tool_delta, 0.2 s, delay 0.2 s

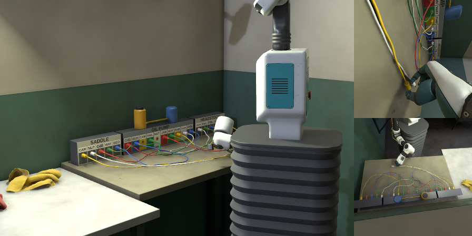R 247 599 2174, 59 73 33, -50 1 87, 12, tips 15 27 125, 16 66 126, 6 43 74, -10 40 66, -22 39 59. Base. Camera 1442, 0 20 98, 100 1 0

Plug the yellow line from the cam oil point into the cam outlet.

R510501509500500500491t500505500i500492500m500500500r500500500l500500500 B500500500
